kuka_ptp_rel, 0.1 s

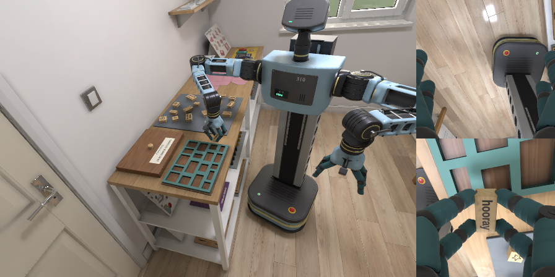R joints 110 77 -117 132 -92 81 -43, 359 -273 82, 0 -1 -100, 12 -99 1, 17, tips 19 -16 131, 19 17 131, -19 17 131, -19 -17 131. L joints 101 68 -90 113 98 -98 135, 431 286 181, 0 0 -100, 0 -100 0, 112, tips 19 66 131, 19 -66 131, -19 -66 131, -19 66 131. Torso joints 665. Base. Camera 1006 268 777, -57 -52 -64, -60 79 -12

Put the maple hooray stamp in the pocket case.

R: PTP_REL {A1 -0.07, A2 -1.37, A3 -1.48, A4 -0.18, A5 -0.88, A6 -1.62, A7 -0.93}
R: GRIP(1.8)
L: PTP_REL {A1 0.08, A2 -0.03, A3 0.04, A4 0.03, A5 0.06, A6 -0.09, A7 0.07}
